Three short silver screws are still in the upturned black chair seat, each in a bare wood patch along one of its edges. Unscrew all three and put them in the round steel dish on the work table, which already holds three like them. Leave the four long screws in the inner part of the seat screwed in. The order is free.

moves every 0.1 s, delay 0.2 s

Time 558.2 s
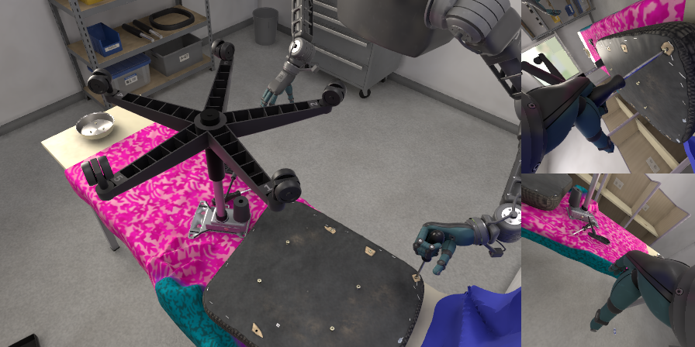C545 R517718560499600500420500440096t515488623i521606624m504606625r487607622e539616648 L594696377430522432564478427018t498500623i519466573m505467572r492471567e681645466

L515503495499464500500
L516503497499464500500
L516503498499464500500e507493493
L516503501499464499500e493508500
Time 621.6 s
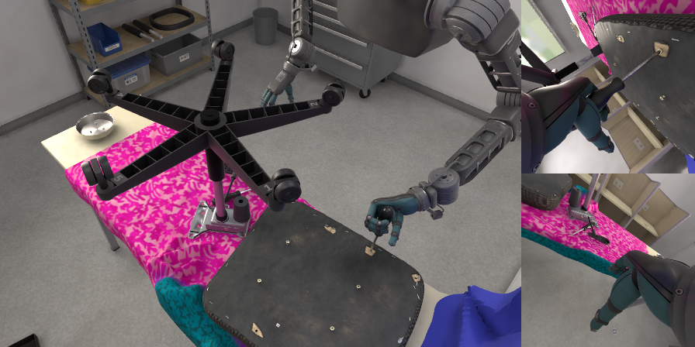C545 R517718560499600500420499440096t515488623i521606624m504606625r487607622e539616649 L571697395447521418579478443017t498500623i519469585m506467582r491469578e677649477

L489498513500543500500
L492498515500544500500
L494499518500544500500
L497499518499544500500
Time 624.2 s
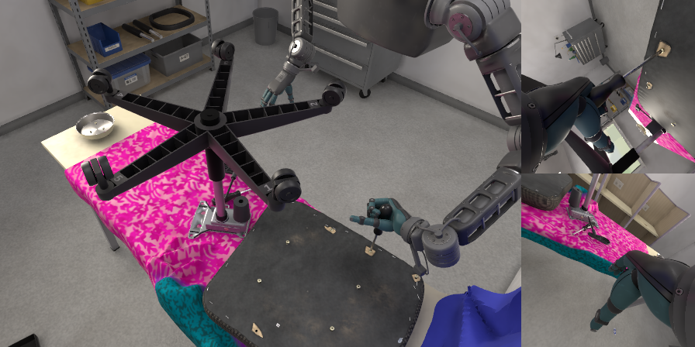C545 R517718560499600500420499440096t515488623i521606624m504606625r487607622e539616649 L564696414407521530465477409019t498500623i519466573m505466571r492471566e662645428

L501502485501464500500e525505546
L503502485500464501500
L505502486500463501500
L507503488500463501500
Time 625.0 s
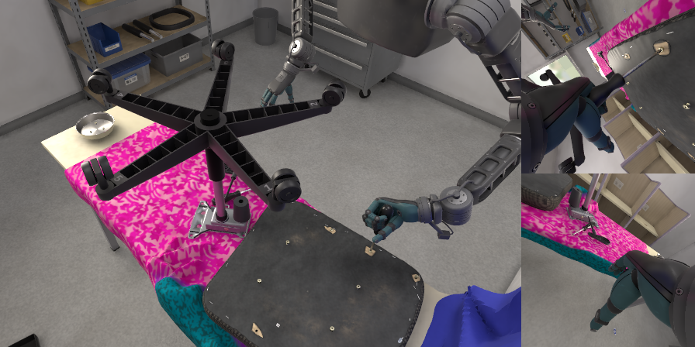C545 R517718560499600500420500440096t515488623i521606624m504606625r487607622e539616648 L567696398423522440556477420020t498500623i520465572m505466571r491471566e678647462

L510504496499474500500
L509503497499476500500
L511503497498473501500e504493481
L512503498498468501500
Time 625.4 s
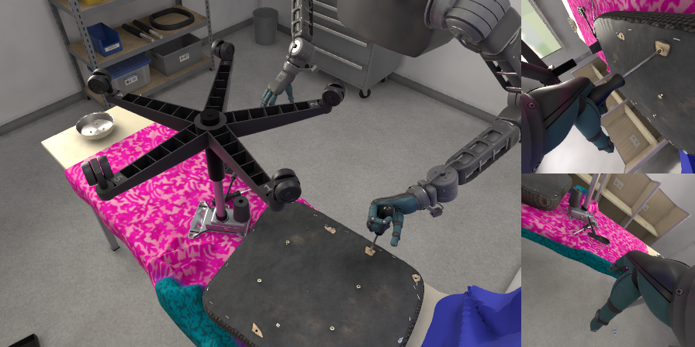C545 R517718560499600500420499440096t515488623i521606624m504606625r487607622e539616648 L572696394454522414583478449020t498500623i520465572m505466571r491471566e682644469

L512504502498465501500
L514504502498464499500
L515504504498463499500
L513504507498463499500
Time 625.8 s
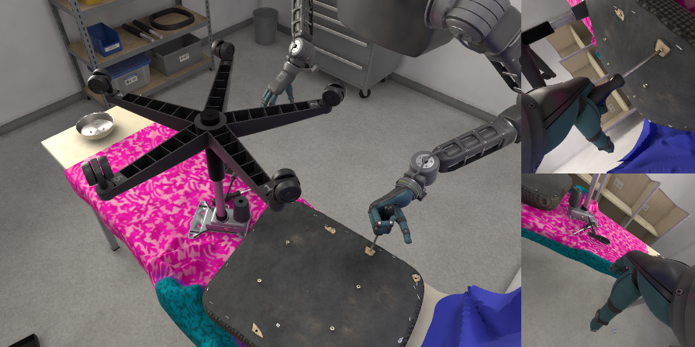C545 R517718560499600500420499440096t515488623i521606624m504606625r487607622e539616648 L579696392498522403597478493020t498500623i520464572m505466571r491471566e681645466

L512505508498463499500e453531528
L512504509498463499500e458526504
L512504511498463498500e460524490
L510504513498464498500e459522483
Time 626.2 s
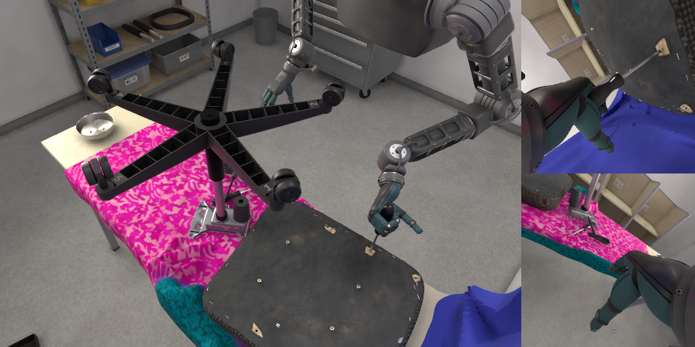C545 R517718560499600500420499440096t515488623i521606624m504606625r487607622e539616648 L587696394542523412590477537020t498500623i520464572m505466571r491471566e664658482

L506504510498474498500e469515485
L503504505499488498500e484507493
L501504503499496498500e493502498
L500504502
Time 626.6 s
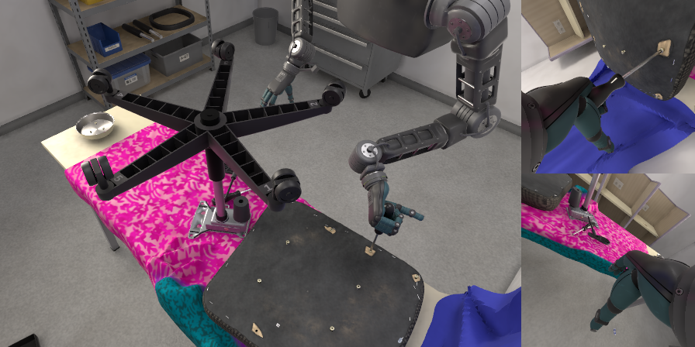C545 R517718560499600500420499440096t515488623i521606624m504606625r487607622e539616649 L593696399581523445559478578020t498500623i520464572m504466571r491471566e650666477

Li500501502m500501502r500501502
Li500501504m500499507r500499507
Li500500504m501498507r500499507
Li501500505m501498508r500498508
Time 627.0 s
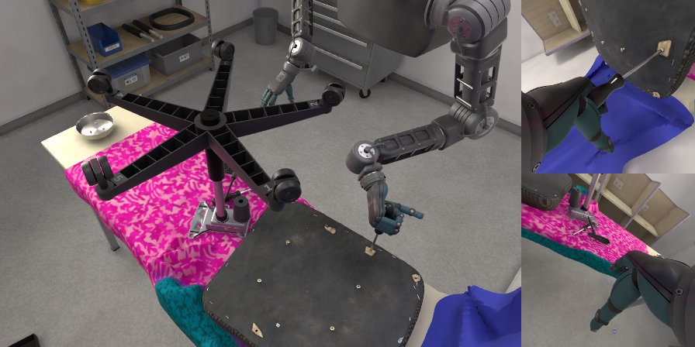C545 R517718560499600500420499440096t515488623i521606624m504606625r487607622e539616648 L594696400582523448556478580019t498500623i520465572m504466572r491471567e649667477

Li500501504m500501504r500499506
Li500502502m500502502r500501504
Li499502502m500503501r500501502
Li499502502r500501500
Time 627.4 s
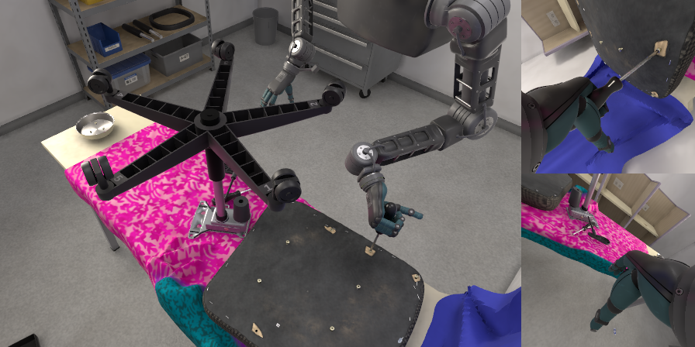C545 R517718560499600500420499440096t515488623i521606624m504606625r487607622e539616648 L594697400583521448556477580020t498500623i520466578m505465581r491470576e649667476

Li500501503m500501501
Li500501503r500499499
Li500501503m500499500r500499500
Li500501503
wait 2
Le497501508
Le492502519
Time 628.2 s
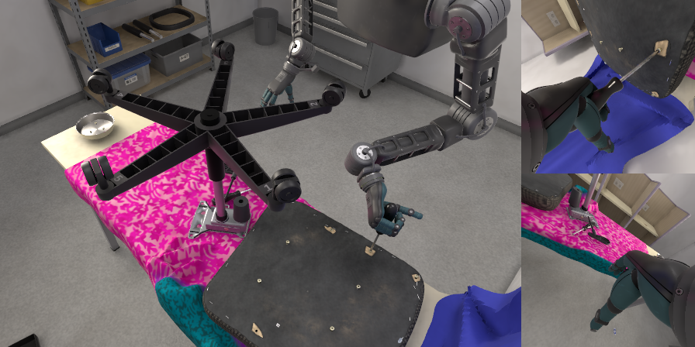C545 R517718560499600500420500440096t515488623i521606624m504606625r487607622e539616648 L594697400583521448556477580017t498500623i520469585m505467582r491470578e649667476

Le488501526
L499500500e486500528
L499500500e485499527
L498500497500509500500
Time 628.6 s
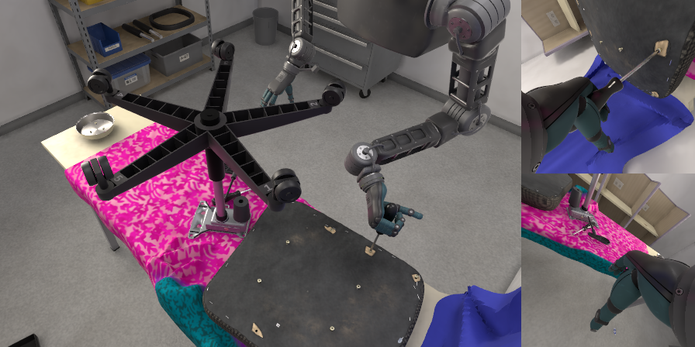C545 R517718560499600500420499440096t515488623i521606624m504606625r487607622e539616649 L594697400583521448556477580017t498500623i520469585m505467582r491470578e646667483

L494499492499525500500
L492498488499536500500
L489499489500541500500
L484500491500544500500e561466464
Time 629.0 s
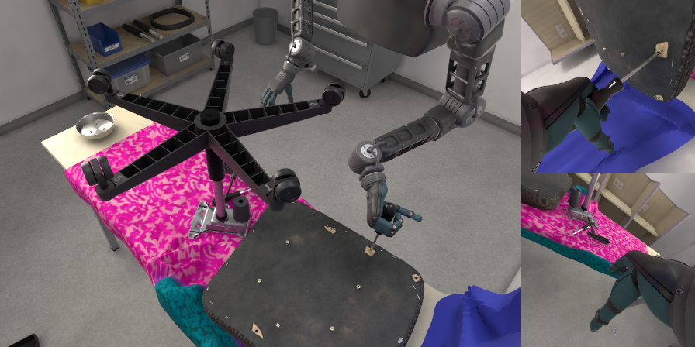C545 R517718561499600500420499440096t515488623i521606624m504606625r487607622e539616649 L592697398574521435568477570017t498500623i520469585m505467582r491470578e649665488

L483500494500544500500e555461456
L483499496500544501500e546459450
L482498498500544501500e535460453
L483499501500540501500e520473471
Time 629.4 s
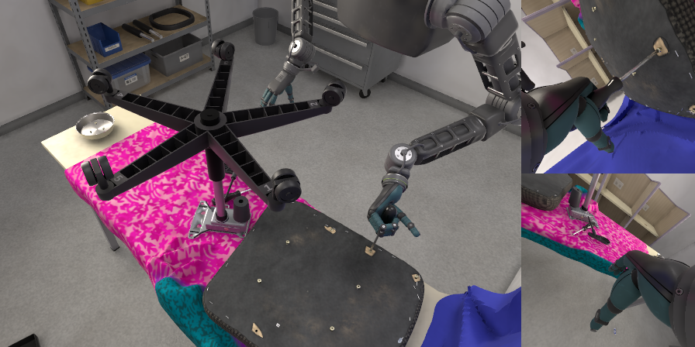C545 R517718560499600500420500440096t515488623i521606624m504606625r487607622e539616648 L584697393522520405596477518017t498500623i520469585m505467582r491470578e674652474

L488500503500528500500e507491496
L492501503500517500500e491514532
L494501503501512500500e480526552
L496502504501512500500e481521539
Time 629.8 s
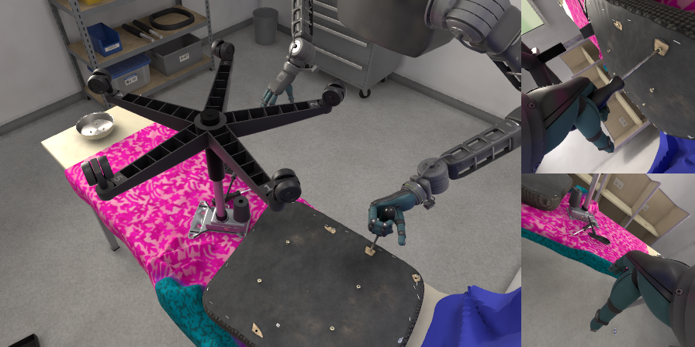C545 R517719560499600500420500440096t515488623i521606624m504606625r487607622e539616649 L575696393469520407591478465017t498500623i520469585m505467582r491470578e684641462

L494498503499513501500e489511514
L495499501499512500500e495505499
L494499502500514500500e497503492
L491499507500525500500
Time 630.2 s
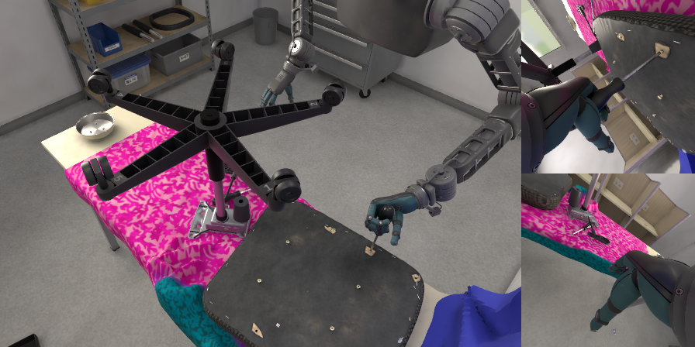C545 R517718560499600500420499440096t515488623i521606624m504606625r487607622e539616649 L572697395453521414583477449017t498500623i520469585m505467582r491470578e678649477

L489499510500537500500
L489498512499542500500
L490498514499543500500
L493499517500544500500
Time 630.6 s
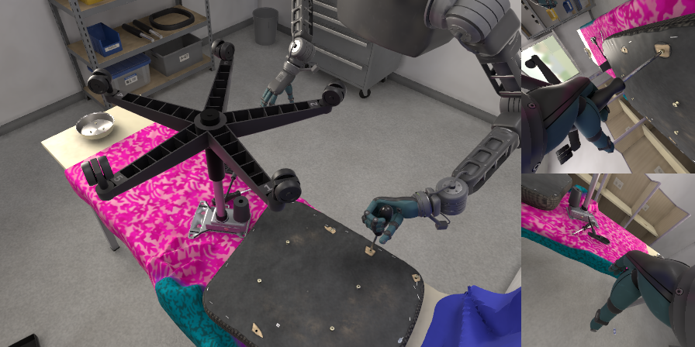C545 R517718561499600500420500440096t515488623i521606624m504606625r487607622e539616648 L567697398426521436560478423017t498500623i520469585m505467582r491470578e677650467

L496499517500544500500
L500500517500544499500
L502500517500541499500
L503500510500527499500
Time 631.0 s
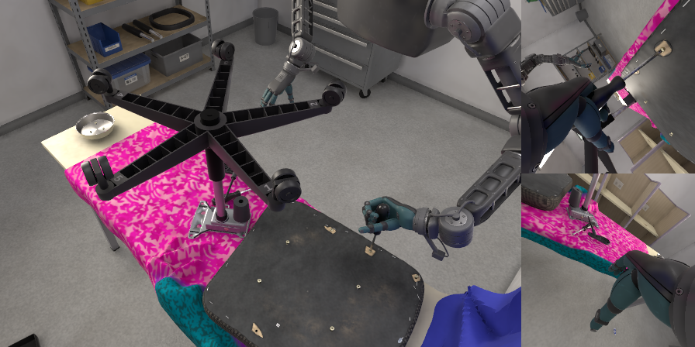C545 R517718560499600500420499440096t515488623i521606624m504606625r487607622e539616649 L563696406403520485510477403017t498500623i520469585m505467582r491470578e671648442

hold
hold
hold
L499500500
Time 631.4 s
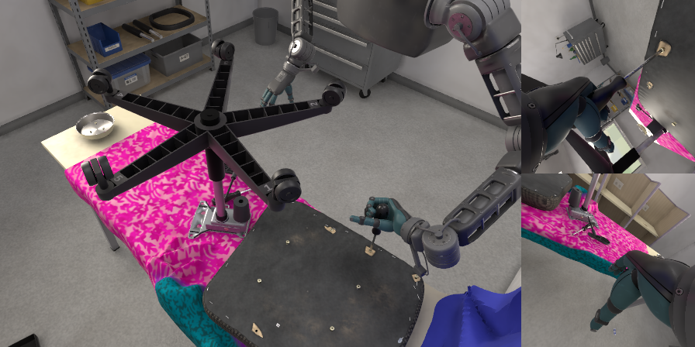C545 R517718560499600500420499440096t515488623i521606624m504606625r487607622e539616649 L564696414407520532464478409017t498500623i520469585m505467582r491470578e662646429

Li499500496m500502492r500502492
hold
Li499500496r500502492
Li500499496m500499496r500499495
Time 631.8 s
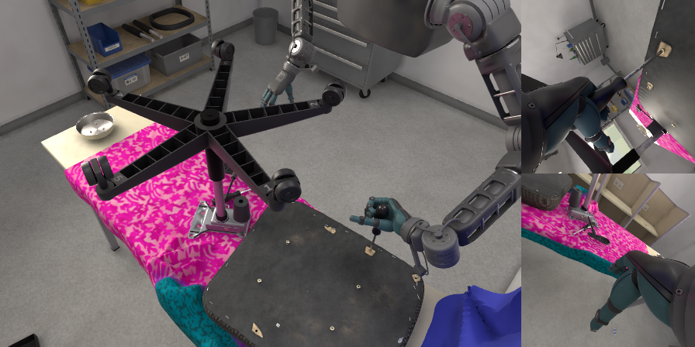C545 R517718560499600500420500440096t515488623i521606624m504606625r487607622e539616648 L564696414407521532464478409017t498500623i520469584m505467580r491470577e662646429

Lm500498497r500499496
Li500499497m500498497r500499496
Li500499497m501498497r500499496
Li500499497m501499496r500499496
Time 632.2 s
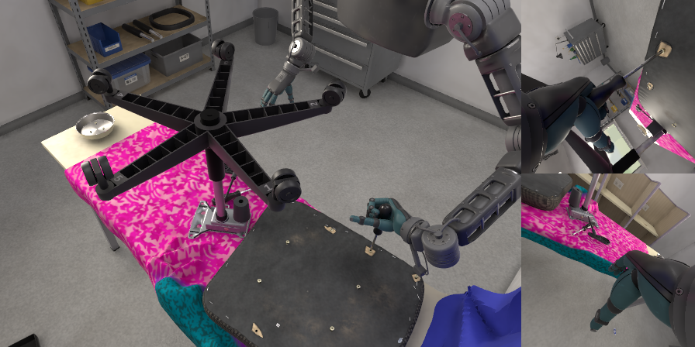C545 R517718560499600500420500440096t515488623i521606624m504606625r487607622e539616648 L564696414407521532464478409017t498500623i519468578m505468573r491471568e662646429

Li500499497
Li501499497m500499497
Li501499497
hold
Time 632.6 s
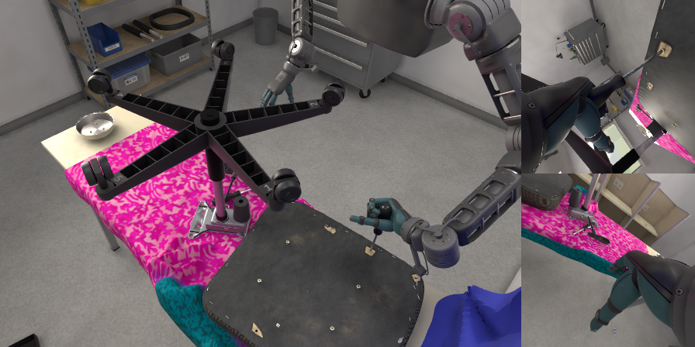C545 R517718560499600500420500440096t515488623i521606624m504606625r487607622e539616648 L564696414407521532464478409018t498500623i519467575m506467571r491471567e662646429

hold
L498501494499486501500i500498498e513503517
L497501488499471501500e524504533
L500502487500464500500e528504542
L501502485501464500500
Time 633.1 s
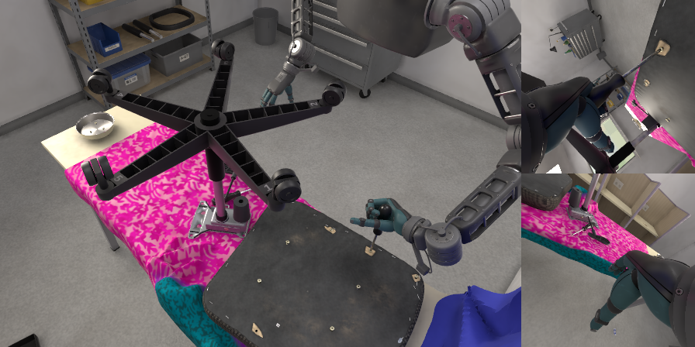C545 R517718560499600500420499440096t515488623i521606624m504606625r487607622e539616649 L563696411404520519477477406019t498500623i520465573m506466571r491471567e664647431

L502502485501463501500i500500498
L505502486500463501500
L507502487500463501500
L509503487500463501500
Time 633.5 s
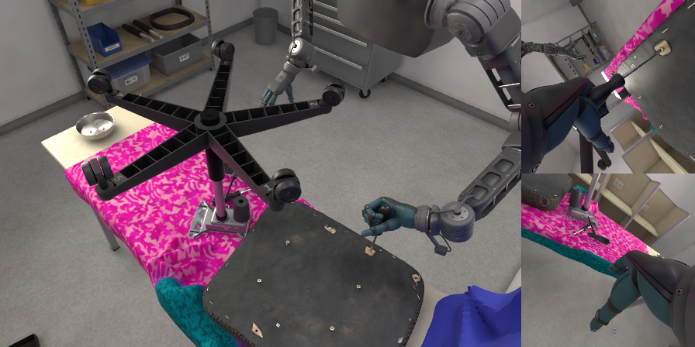C545 R517718560499600500420500440096t515488623i521606624m504606625r487607622e539616648 L564696403408521468527477406019t498500623i520465573m506466571r491471567e674648449

L510503489500463501500e501505552
L512503491499465501500
L510503494499471501500
L508504497499478501500
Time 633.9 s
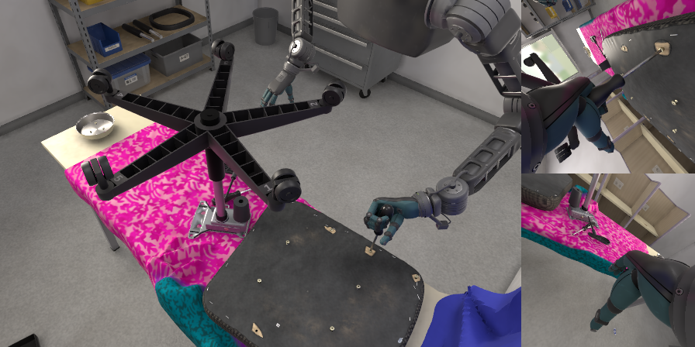C545 R517718560499600500420500440096t515488623i521606624m504606625r487607622e539616648 L569696396436522426571477433019t498500623i520465573m506466571r491471567e678649468

L507503497499482500500e503498506
L506502498498482501500e510490483
L508502498498477501500e507492479
L511503498499470499500e493508502
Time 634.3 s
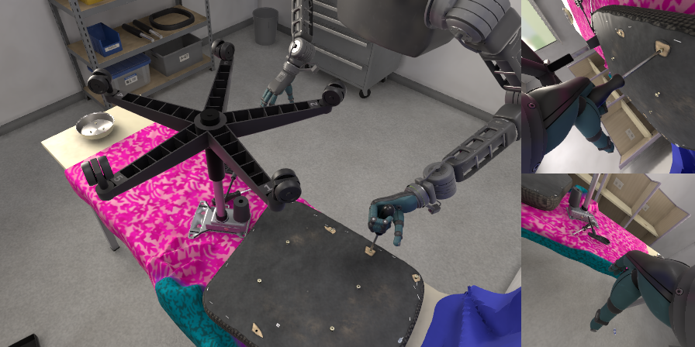C545 R517719560499600500420499440096t515488623i521606624m504606625r487607622e539616648 L574696393462521410588478458019t498500623i520465572m505466571r491471567e680646473

L513504500499465500500e477527533
L514504503498463500500e467534547
L515504504498463499500e458535550
L514504506499463499500e456532535
